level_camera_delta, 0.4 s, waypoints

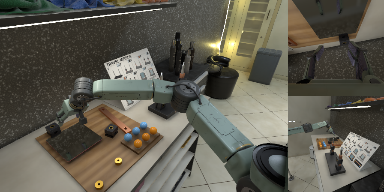R -329 499 661, -50 78 38, -72 -12 -69, 72. Base. Camera 625, 1 50 87, 100 -1 0

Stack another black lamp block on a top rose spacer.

R421553510513484494500 B500500500
